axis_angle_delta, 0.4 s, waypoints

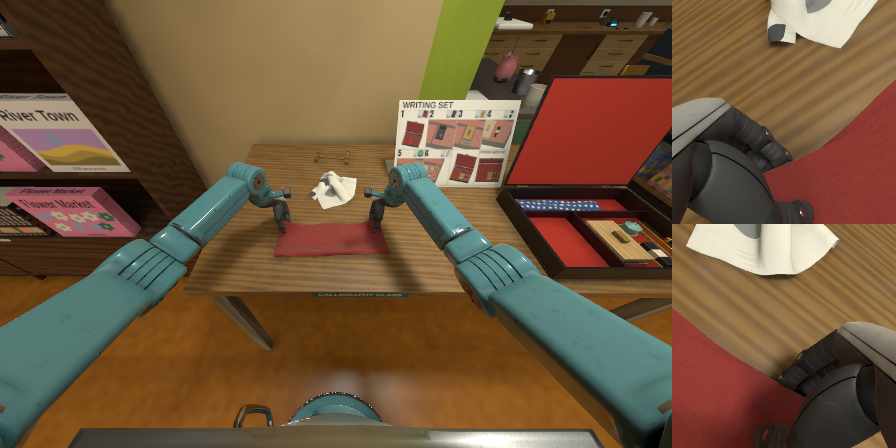R 615 -121 821, -33 17 -93, 94 0 -34, 18, tips 15 30 125, 21 64 125, 4 63 125. L 611 163 822, -33 -17 -93, -94 0 34, 19, tips 15 -30 124, 21 -64 125, 4 -64 125. Base. Head 0 49. Camera 145 0 1363, 66 0 -75, 0 -100 0

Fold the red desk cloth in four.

right position: 0.8 0.0 0.0; rotation: 0.00 -1.00 0.00 5.8; gripper: 1.9; thumb: 0.0 0.0 0.0; index: 0.0 0.0 0.0; middle: -0.1 0.2 0.1
left position: 0.8 0.0 0.0; rotation: 0.01 -1.00 0.00 5.8; gripper: 1.9; thumb: 0.0 0.0 0.0; index: 0.0 0.0 0.0; middle: 0.0 0.1 0.0
